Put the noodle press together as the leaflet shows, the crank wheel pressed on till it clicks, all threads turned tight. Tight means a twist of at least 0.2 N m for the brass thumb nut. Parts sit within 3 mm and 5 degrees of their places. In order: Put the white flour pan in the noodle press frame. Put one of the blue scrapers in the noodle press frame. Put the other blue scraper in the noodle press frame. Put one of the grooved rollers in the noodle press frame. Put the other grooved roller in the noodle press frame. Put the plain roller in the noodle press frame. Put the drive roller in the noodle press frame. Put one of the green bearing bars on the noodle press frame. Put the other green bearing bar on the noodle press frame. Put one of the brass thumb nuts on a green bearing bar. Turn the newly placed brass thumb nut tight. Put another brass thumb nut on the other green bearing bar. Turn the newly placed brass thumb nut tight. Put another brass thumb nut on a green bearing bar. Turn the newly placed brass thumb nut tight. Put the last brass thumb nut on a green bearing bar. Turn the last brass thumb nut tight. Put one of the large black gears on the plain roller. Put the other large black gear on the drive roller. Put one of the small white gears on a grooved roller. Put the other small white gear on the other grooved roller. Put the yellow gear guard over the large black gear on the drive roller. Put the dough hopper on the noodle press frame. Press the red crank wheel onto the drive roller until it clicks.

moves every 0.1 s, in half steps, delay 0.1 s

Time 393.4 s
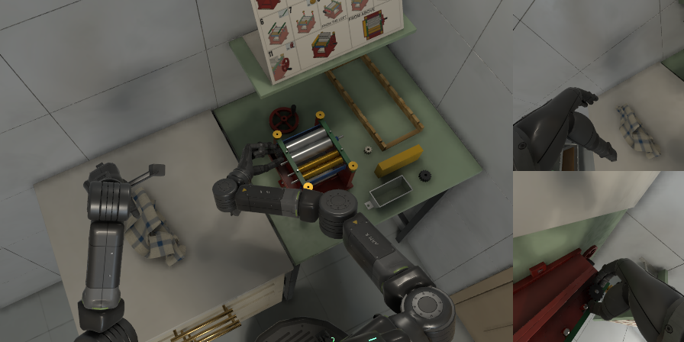C566 R504807400591514538459531586034t515521624i524570626m506570626r490543556l478541551e542773341 L417738343500600500556500417096t515512623i521394624m504394625r487393622l472396602e419737261

Ri499504500m501508499r500499505l501498506
Rm501506500r500499503l500499504
R501498497m501500500r500500502l500500503
R493496494m500497500r500500502l500500502
R490496491r500500502
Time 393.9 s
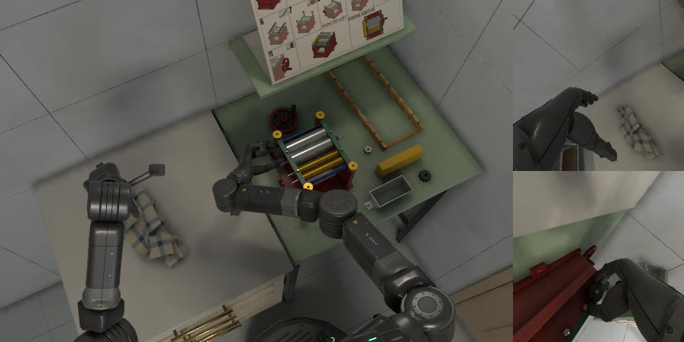C566 R504807400591514538459531586045t514517624i524576626m507579625r490541562l478540557e542773340 L417738343500600500556500417096t515512623i521394624m504394625r487393622l472396602e419737261

Rr500500502l500500502
Rr500500502
R502498499
Rr500499501l501499501
Rr500499501
hold
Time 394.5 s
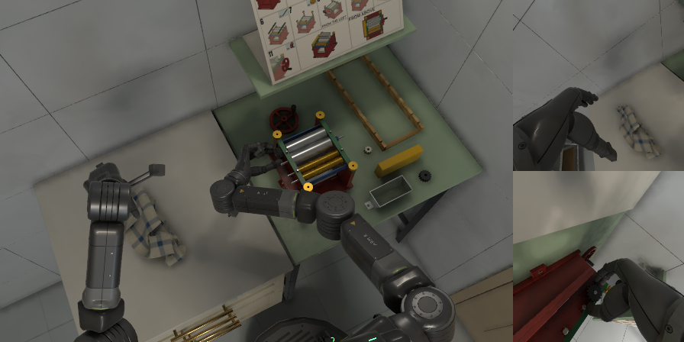C566 R502807399591514538459531586044t514517624i523576626m506576625r490540566l479539560e541772340 L417738343500600500556500417096t515512623i521394624m504394625r487393622l472396602e419737261

hold
R492498492
R484498487
R485496489
hold
hold
